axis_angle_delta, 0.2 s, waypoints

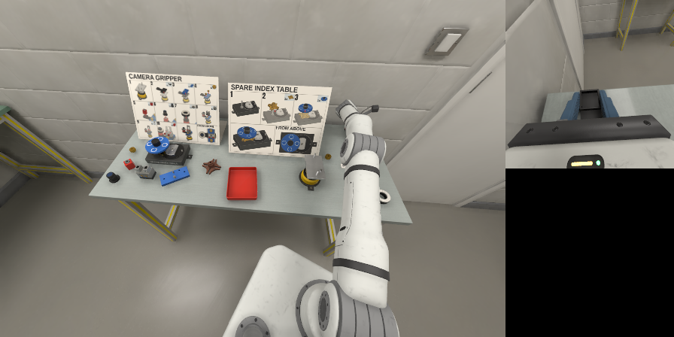R 870 0 18, 33 -72 -62, -91 -42 0, 37. Base. Head 29 53. Camera -11 187 630, 53 30 -80, 49 -87 0

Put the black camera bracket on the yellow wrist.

position: 0.0 0.0 1.4; rotation: 1.00 0.04 -0.01 0.1; gripper: 0.0
